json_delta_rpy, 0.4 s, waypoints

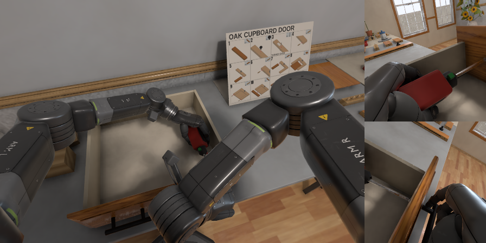R 252 -53 75, 21 6 -97, 37 -93 2, 57, tips 16 -5 124, 14 90 125, 7 45 63, -11 43 56, -22 42 51. L 438 -20 42, -45 -37 -81, -12 93 -36, 15, tips 21 -32 123, 24 -74 126, 5 -49 112, -10 -37 102, -22 -40 100. Base. Head 5 48. Camera 92 9 581, 63 6 -77, 9 -100 0

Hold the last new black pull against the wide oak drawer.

{"right": {"position": {"x": -0.4, "y": -0.4, "z": 0.4}, "rotation": {"roll": 0.1, "pitch": 0.0, "yaw": 0.0}, "grip": 0.44, "thumb": {"thumb_x": 0.0, "thumb_y": 28.0, "thumb_z": 1.0}, "index": {"index_x": 3.0, "index_y": -26.6, "index_z": -1.9}, "middle": {"middle_x": 0.0, "middle_y": 0.0, "middle_z": -0.1}, "ring": {"ring_x": -0.2, "ring_y": 0.3, "ring_z": -0.3}, "little": {"little_x": 0.5, "little_y": -0.4, "little_z": -0.1}}, "left": {"position": {"x": -4.6, "y": -2.3, "z": 0.4}, "rotation": {"roll": 0.1, "pitch": -0.2, "yaw": -0.5}, "grip": 0.01, "thumb": {"thumb_x": -1.6, "thumb_y": -23.8, "thumb_z": -8.7}, "index": {"index_x": -0.9, "index_y": 10.6, "index_z": -1.0}, "middle": {"middle_x": 0.1, "middle_y": 6.1, "middle_z": -4.6}, "ring": {"ring_x": 0.1, "ring_y": 5.5, "ring_z": -7.3}, "little": {"little_x": 1.5, "little_y": 1.0, "little_z": -0.8}}}
